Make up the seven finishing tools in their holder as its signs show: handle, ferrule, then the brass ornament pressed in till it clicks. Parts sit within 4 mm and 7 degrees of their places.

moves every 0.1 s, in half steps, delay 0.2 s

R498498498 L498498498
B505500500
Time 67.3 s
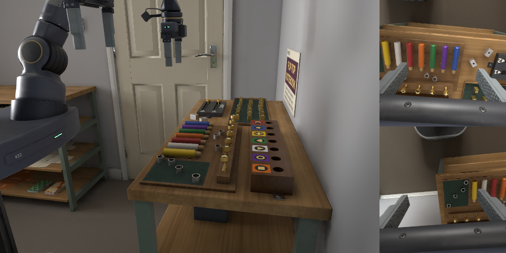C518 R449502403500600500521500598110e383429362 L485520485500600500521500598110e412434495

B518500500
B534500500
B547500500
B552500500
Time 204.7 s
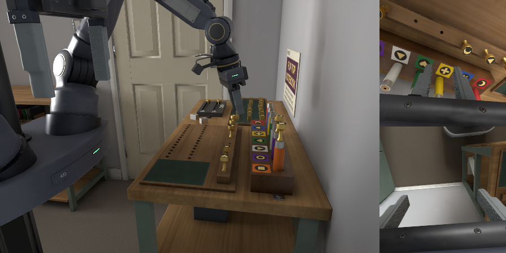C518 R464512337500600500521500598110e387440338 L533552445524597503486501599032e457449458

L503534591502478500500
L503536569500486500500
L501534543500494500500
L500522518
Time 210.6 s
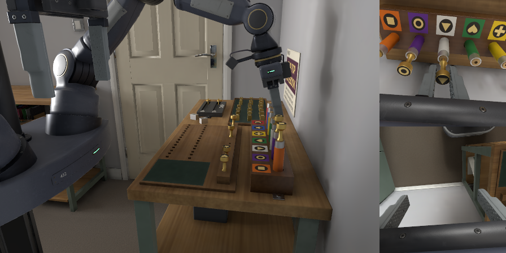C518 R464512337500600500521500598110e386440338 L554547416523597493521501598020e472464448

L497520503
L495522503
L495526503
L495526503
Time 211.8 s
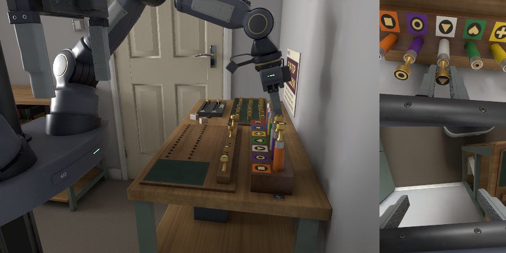C518 R464512337500600500521500598110e387440338 L554548417523597493521501598020e472464448

hold
L497504503
L497508503500500500512
hold
L498500500
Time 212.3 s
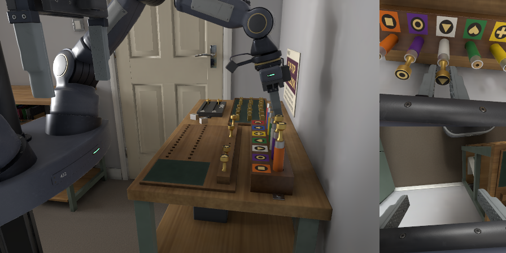C518 R464512337500600500521500598110e386440338 L554549416524597493521501598020e472464448

hold
L494498501
L475494506500504500500
L453490508500510500500
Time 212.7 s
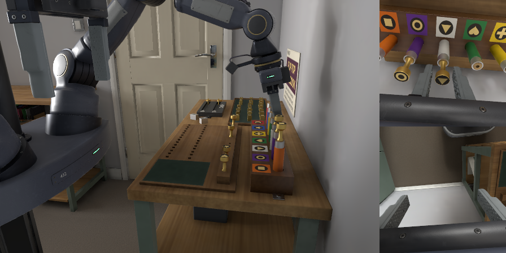C518 R464512337500600500521500598110e386440338 L554549416523597493521501598032e472464448

L445490500500528500500
L448496489500546500500
L455504481500554500500
L458508476500554500500
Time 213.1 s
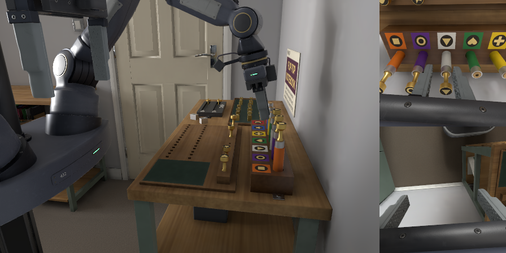C518 R464512337500600500521500598110e386440338 L545548416522597490536501593032e468459452

L458508476500556500500
L460508474500556500500
L462510474500556500500
L461512472500556500500
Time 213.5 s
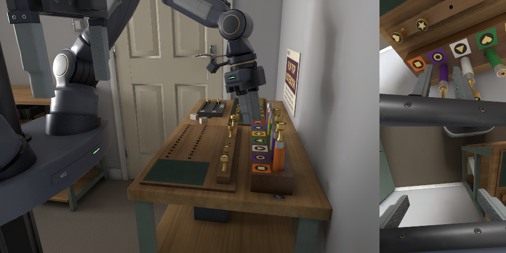C518 R464512337500600500521500598110e387440338 L536550411517597482570501571032e466457458

L461514472500556500500
L461514472500554500500
L462516474500556500500
L463518473500556500500
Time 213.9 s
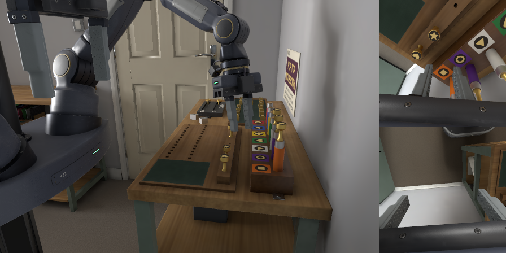C518 R464512337500600500521500598110e386440338 L528553405508597477593501537032e468458461

L466520475500556500500
L468522476500552498500
L471532480500542500500
L478536484500528500500
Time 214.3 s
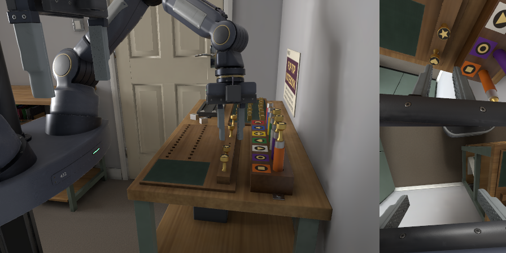C518 R464512337500600500521500598110e386440338 L521557399499597476600501497032e472462461

L488524492500514500500
hold
hold
hold
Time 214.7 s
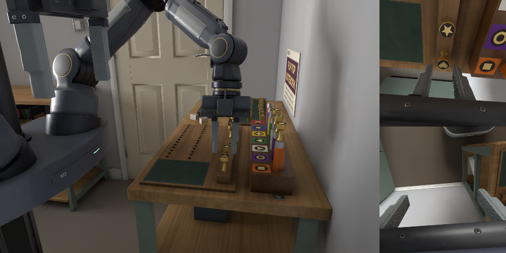C518 R464512337500600500521500598110e386440338 L517563396494597477598501479032e475466460

L500518500
L500538500
L498542500
L498532502500500498478
L498516502
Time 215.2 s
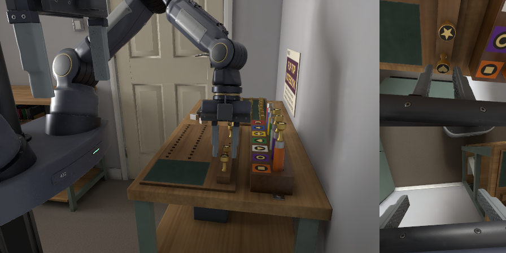C518 R464512337500600500521500598110e386440338 L518565396494597477598501479032e477467459

hold
hold
L500498500
hold
